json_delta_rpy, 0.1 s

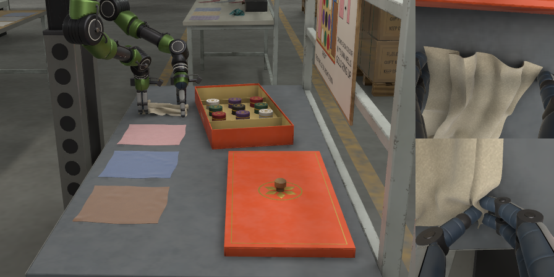R 140 41 818, 0 0 -100, 13 -99 0, 0, tips 0 -12 147, 12 3 147, -12 3 147. L 290 85 814, 1 1 -100, 20 -98 0, 126, tips 0 74 146, 12 -74 147, -12 -74 147. Base. Camera 672 -2089 1480, -12 93 -34, 99 12 -2

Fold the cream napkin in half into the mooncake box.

{"right": {"thumb": {"thumb_x": 0.0, "thumb_y": 1.2, "thumb_z": -1.1}, "index": {"index_x": 0.0, "index_y": -1.2, "index_z": -0.6}, "middle": {"middle_x": 0.0, "middle_y": -1.2, "middle_z": -0.4}}, "left": {"grip": 0.92}}
